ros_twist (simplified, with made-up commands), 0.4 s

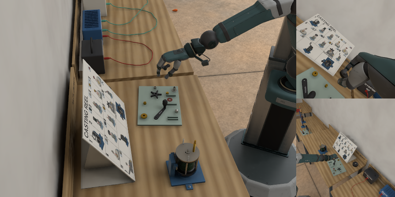R 396 -538 172, 23 -33 -92, 42 -81 40, 10, tips 15 29 124, 15 65 126, 7 43 74. Base. Camera 1394 -198 969, -69 -28 -66, -38 92 0

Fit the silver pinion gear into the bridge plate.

twist: {linear: {x: -0.150, y: -0.117, z: -0.101}, angular: {x: 0.55, y: 0.36, z: -0.24}}
gripper: {position: 0.010}
thumb: {thumb_x: 0.000, thumb_y: 0.000, thumb_z: 0.000}
index: {index_x: 0.000, index_y: 0.000, index_z: 0.000}
middle: {middle_x: 0.000, middle_y: 0.000, middle_z: 0.000}
cmd_vel: {linear: {x: 0.000, y: 0.000}, angular: {z: 0.000}}
